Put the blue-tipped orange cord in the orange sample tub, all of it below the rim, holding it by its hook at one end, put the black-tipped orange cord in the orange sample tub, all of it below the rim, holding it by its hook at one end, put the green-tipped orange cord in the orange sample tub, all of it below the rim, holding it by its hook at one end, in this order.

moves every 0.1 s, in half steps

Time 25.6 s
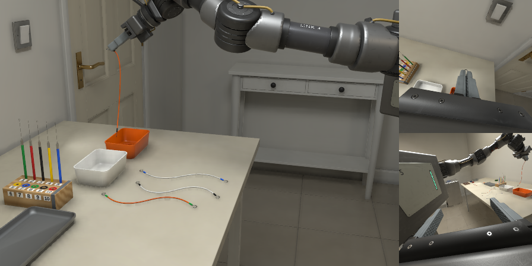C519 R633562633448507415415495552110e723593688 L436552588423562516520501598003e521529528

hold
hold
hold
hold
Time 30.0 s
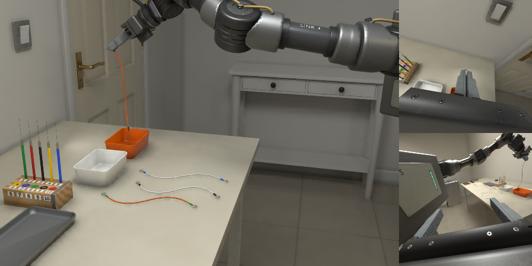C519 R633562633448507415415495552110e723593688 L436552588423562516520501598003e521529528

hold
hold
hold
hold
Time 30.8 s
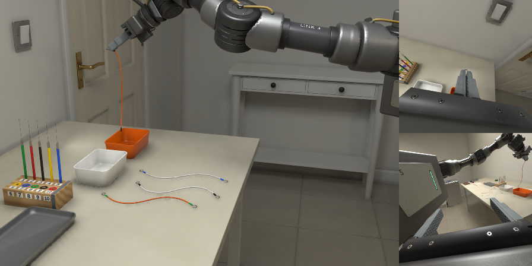C519 R633562633448507415415495552110e723593688 L436552588423562516520501598003e521529528

hold
hold
hold
hold
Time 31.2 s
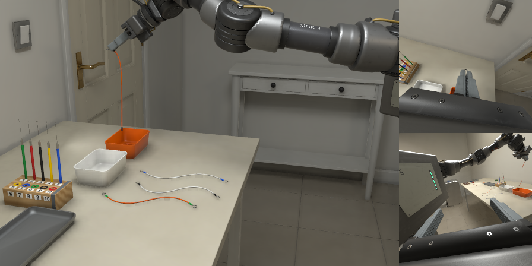C519 R633562633448507415415495552110e723593688 L436552588423562516520501598003e521529528

hold
hold
hold
hold
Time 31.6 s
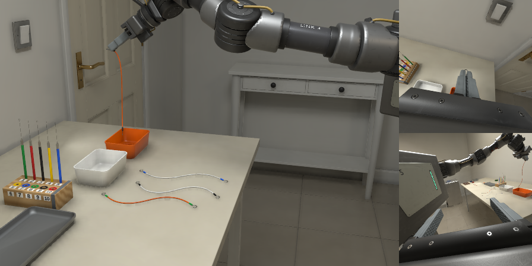C519 R633562633448507415415495552110e723593688 L436552588423562516520501598003e521529528

hold
hold
hold
hold
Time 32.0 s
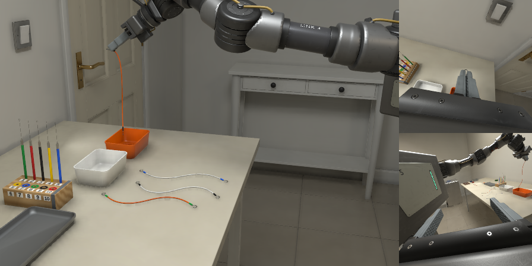C519 R633562633448507415415495552110e723593688 L436552588423562516520501598003e521529528

hold
L502514501
L502532501
L500558500499500497500
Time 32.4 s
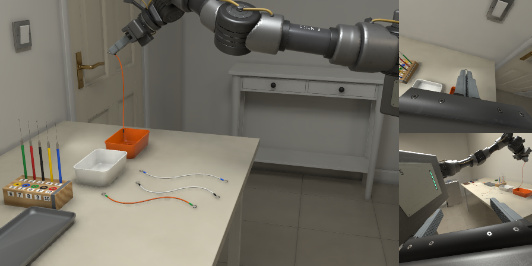C519 R633562633448507415415495552110e723593688 L436556588423562516520501598003e521531527

L497576498500500496500
L492594498498500495500
L486604497498500495500
L482610495498500495500
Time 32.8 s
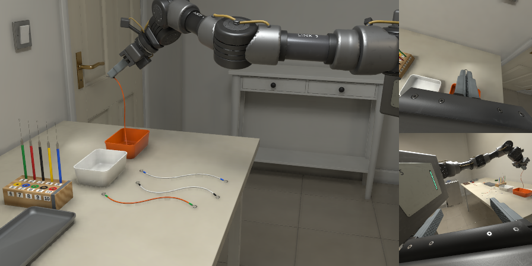C519 R633562633448507415415495552110e723593688 L434575587425565515520501598003e520539526

L481610494501500494500
L486610492501500494500
L497610494498500495500
L510610494498500495500
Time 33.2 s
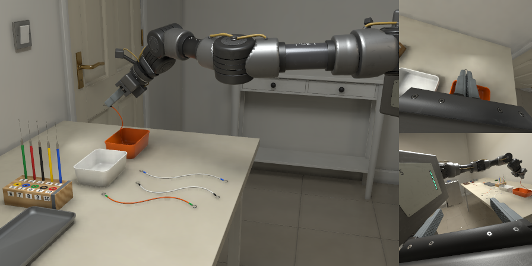C519 R633562633448507415415495552110e723593688 L432597586428568514520500598003e521549526

L522608498498502495500
L527606497498502495500
L526602499498500495500
L520596497500500496500
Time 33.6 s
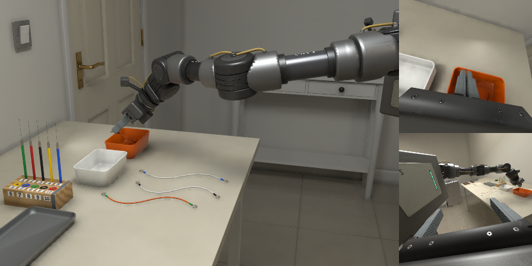C519 R633562633448507415415495552110e723593688 L437617586431571514520500598003e522558525

L512584500
L505564498501500498500
L503542499
L500520500
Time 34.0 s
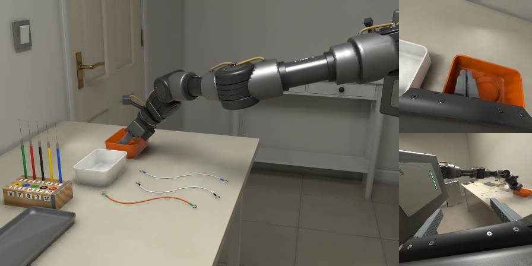C519 R633562633448507415415495552110e723593688 L438628586432572514520500598003e523565526

L500506500
hold
L502500501498500499500
hold
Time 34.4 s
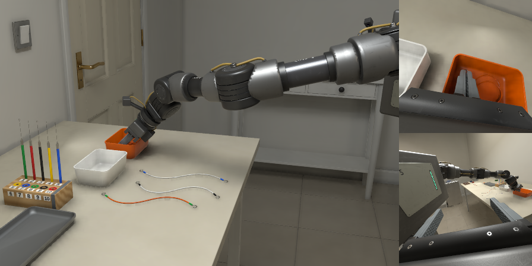C519 R633562633448507415415495552110e723593688 L438629586432572514520500598003e523565526

hold
hold
L500498500500500500513
hold
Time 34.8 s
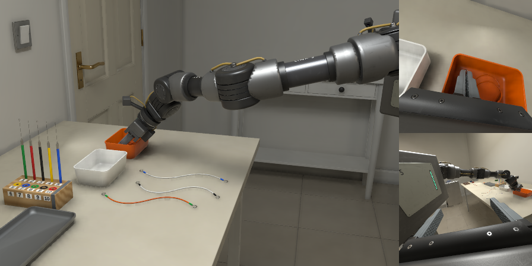C519 R633562633448507415415495552110e723593688 L438629586432572514520500598004e523565527

hold
hold
hold
hold
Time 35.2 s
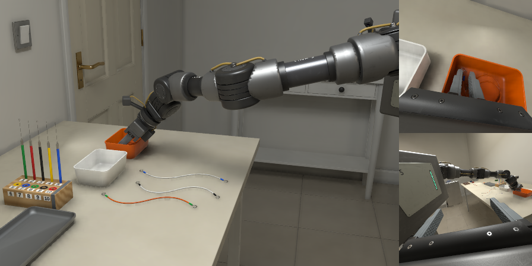C519 R633562633448507415415495552110e723593688 L438629586432572514520500598016e523565527

hold
hold
hold
hold
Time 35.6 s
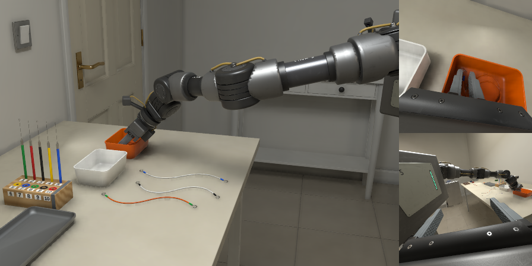C519 R633562633448507415415495552110e723593688 L438629586432572514520500598016e523565527

hold
L500482500502504501500
L501462498502508501500
L501430494502516501500
L502414485501520503504
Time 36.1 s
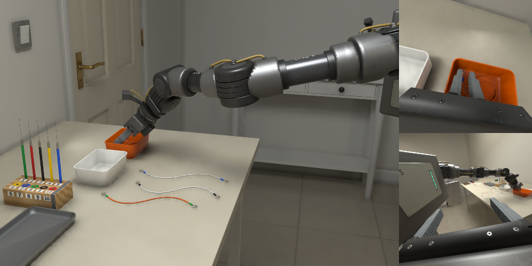C519 R633562633448507415415495552110e723593688 L438623586432571518525500597016e522562523

L504418456501522503500
L507440426501520503508
L507470398502516501500
L507492389502514501504
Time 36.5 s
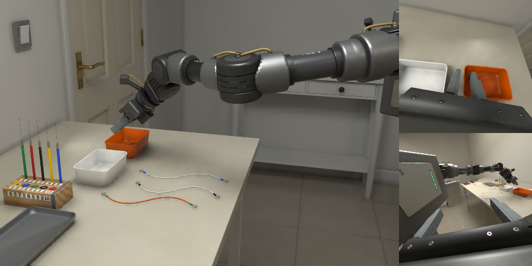C519 R633562633448507415415495552110e723593688 L439610574434570527538500593024e523556504

L507506385502514501500
L510506389502516501505
L510506389502516501500
L510504389502516501504
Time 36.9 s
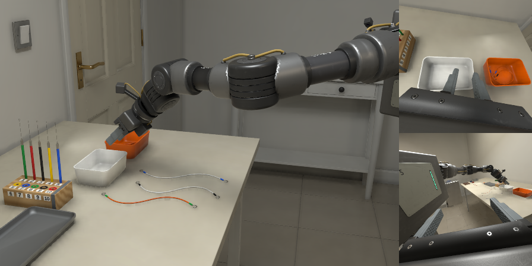C519 R633562633448507415415495552110e723593688 L441611554436569533545500589033e528553483

L508504388502514501500
L509504386501514503504
L508506388501514503500
L509508390502514501504
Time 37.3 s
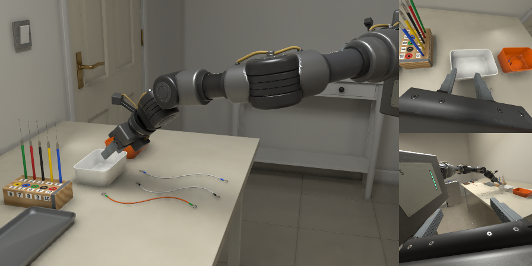C519 R633562633448507415415495552110e723593688 L443612529439568540555500584041e536549468

L507514398502514501500
L504522411502512501500
L500532447
L496534479500502500500
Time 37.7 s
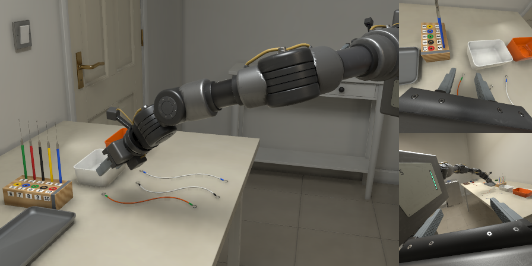C519 R633562632448507415415495552110e723593688 L444616512442567546561499579045e540546462

L496526503
hold
hold
hold
